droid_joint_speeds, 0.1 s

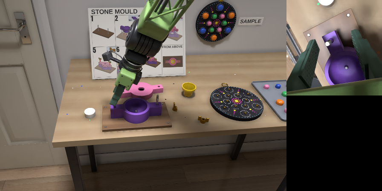R joints -6 31 116 45 23 96, 804 140 87, 26 30 -92, 76 -65 0, 55. Torso joints 569. Base. Camera 216 464 605, 63 -48 -60, -59 -81 3

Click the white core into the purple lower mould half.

[-0.16, 0.15, -0.38, -1.21, 0.36, 1.07, 0.47, 0.000, 0.000, 0.000, 0.00]
